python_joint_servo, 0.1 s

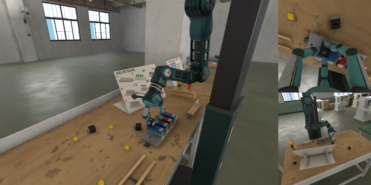R joints -73 -19 124 12 -68 159, 136 247 98, 2 0 -100, 4 -100 0, 32, tips 0 -22 152, 23 13 152, -20 12 152. Torso joints 842. Base. Camera -230 731 493, 63 -68 -38, -73 -68 1
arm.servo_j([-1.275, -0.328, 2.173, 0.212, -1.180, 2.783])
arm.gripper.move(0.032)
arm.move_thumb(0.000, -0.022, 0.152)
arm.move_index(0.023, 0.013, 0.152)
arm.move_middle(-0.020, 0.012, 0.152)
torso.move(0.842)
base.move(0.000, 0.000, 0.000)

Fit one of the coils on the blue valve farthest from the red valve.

arm.servo_j([-1.275, -0.333, 2.154, 0.214, -1.158, 2.779])
arm.gripper.move(0.017)
arm.move_thumb(0.000, -0.011, 0.146)
arm.move_index(0.007, 0.004, 0.143)
arm.move_middle(-0.003, 0.006, 0.145)
